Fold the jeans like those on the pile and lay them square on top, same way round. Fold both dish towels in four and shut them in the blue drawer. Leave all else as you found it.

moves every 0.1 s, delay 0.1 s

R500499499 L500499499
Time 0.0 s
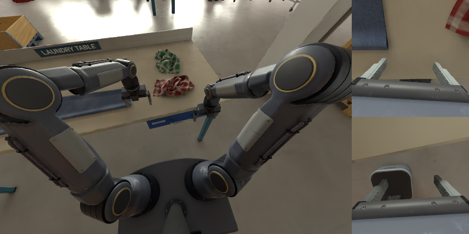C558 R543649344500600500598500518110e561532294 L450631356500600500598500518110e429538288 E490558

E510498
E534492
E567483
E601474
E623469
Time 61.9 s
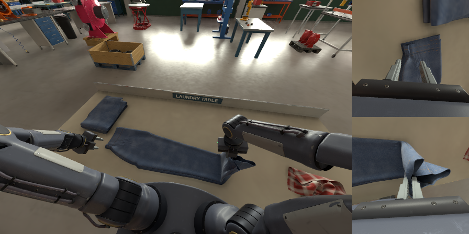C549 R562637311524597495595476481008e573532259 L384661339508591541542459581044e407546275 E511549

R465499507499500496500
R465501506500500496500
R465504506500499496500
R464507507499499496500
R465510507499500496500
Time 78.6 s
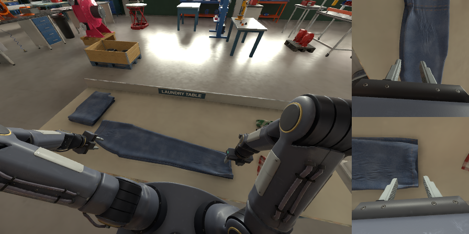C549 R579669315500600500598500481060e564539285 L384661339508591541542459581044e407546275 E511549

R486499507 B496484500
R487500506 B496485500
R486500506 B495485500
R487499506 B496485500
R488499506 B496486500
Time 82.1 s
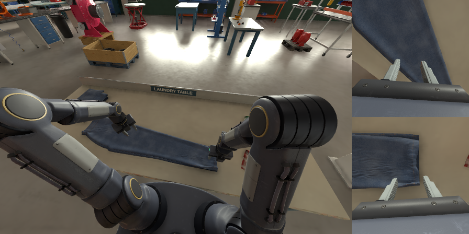C549 R559670320501600508598500481060e551540286 L437652355509599509581487557049e420542292 E511549

R499501496502500499500 L548497504493514503505
R498501496502500500500 L547498502493513503500
R499501496502500500500 L547498500493513503500
R499501496502500500500 L546498497493513502500
R499501497502500500500 L546498496494512502500
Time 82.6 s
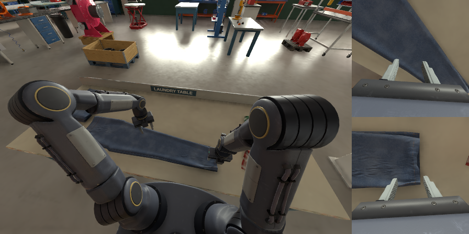C549 R558671318502599511598500481060e550539285 L461651356504600495593498537054e425547305 E511549

R498501496502500500500 L546500494495510501500
R499502497 L546501493496508500503
R499502497501500500500 L547503493497508500500
R499502497502500500500 L547504493497508500500e520512524
R498502497 L547506493497508499500
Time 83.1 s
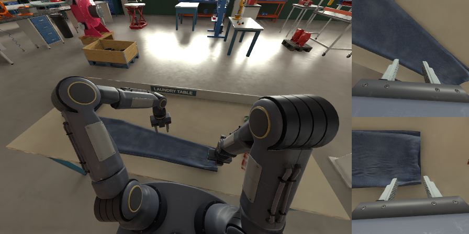C549 R557672317502599514598500481060e550539285 L484652354501599487598502522057e435551317 E511549

R498502497501500499500 L546507493497507499500
R499502497501500499500 L547508492497507499500
R499502497 L547510492497507500500
R498502497502500500500 L548511491497508500500
R498502497 L546512492497508499503
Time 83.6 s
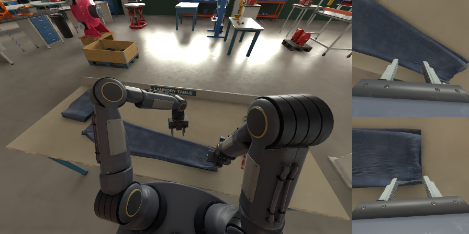C549 R556673316503599516598500481060e549540286 L508657351500598481600502509057e450559328 E511549

R498502497 L547514491497508499500e534524519
R498503497501500500500 L547515491497507499500
R498503498502500500500 L547516491497507500500
R499503498 L547517490497507499500
R499503498501500500500 L547518490497507499500
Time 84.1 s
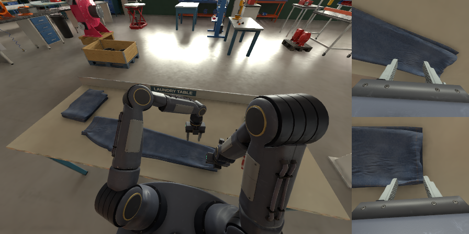C549 R555675315503598518598500481060e550541288 L533665346497597475600501495060e470571336 E511549

R498503497501500499500 L548519490497508499500
R498503498502500499500 L547520490497508500500
R498503498 L545520489497507500500
R498502499 L537516491498506499500e534531497
R498501499501500500500 L525511494499504499500
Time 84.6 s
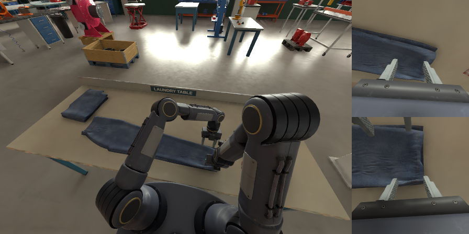C549 R554677314504598520598500481060e549542290 L556675342494595470598501482060e491587335 E511549

L512505497
L504501498
hold
hold
hold
hold
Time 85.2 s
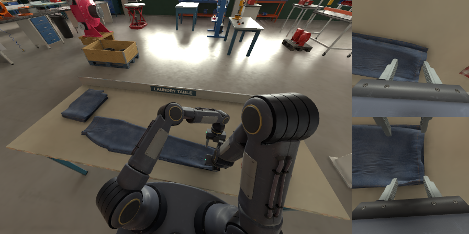C549 R554677315504598521598500481060e549542290 L559677341494595470598500481060e495590335 E511549

L499499500
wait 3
R499504501 L499504499
R499508503 L498508499499500500500
R500510504 L497510499
R499509504 L498509498500500500503
R499509503 L498510497
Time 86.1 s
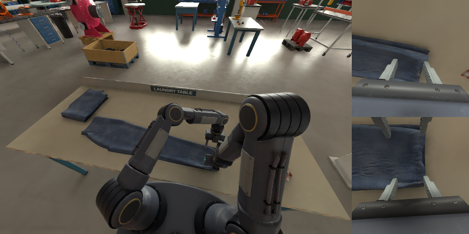C549 R554680316504598521598500481060e550545294 L559680341494595469598500481060e495592335 E511549

R499509503499500500500 L498509498500501500500
R500506502 L498505499
R499502500500500500500
hold
L500499499
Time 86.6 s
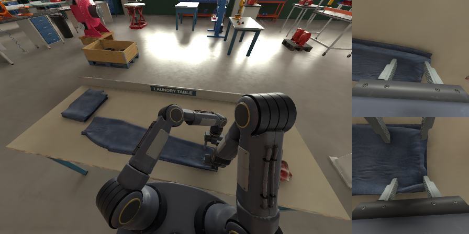C549 R554683317504598520598500481060e550548298 L558683341494595469598500480063e495593336 E511549

hold
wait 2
L499500499
R500501500 L499502499
R500502500 L499503498
R500502500 L499504498500500500497
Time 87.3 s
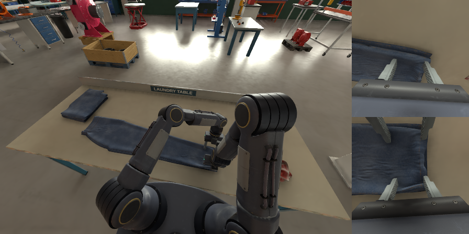C549 R554683317504598520598500481060e550548298 L558684341494595469598500480063e495593336 E511549

R499502500 L499503498
R499502500 L499503498
R500503500 L499504498500500500496
L499504497
R500502499 L499504498500500500503
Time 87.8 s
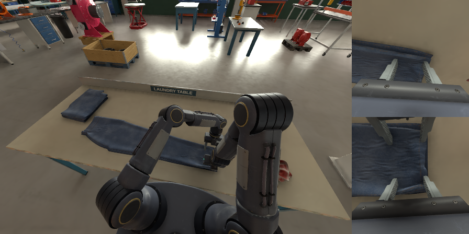C549 R554685318504598520598500481060e550550300 L558686340494595469598500480059e495594336 E511549

R499502500 L499503498
R499502500500500500490 L499503498500500500490
R499501500 L499503497
R500501500
R500502500
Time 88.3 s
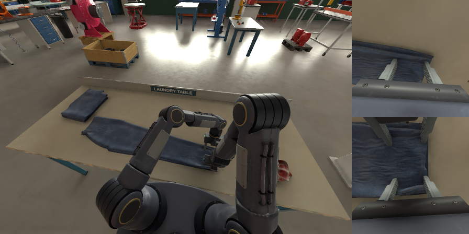C549 R554686318504598520598500481058e551551301 L558687340494595469598500480056e496595336 E511549

R500502500500500500497
hold
R499502499 L499503498
hold
R500501500500500500490 L499503498500500500490
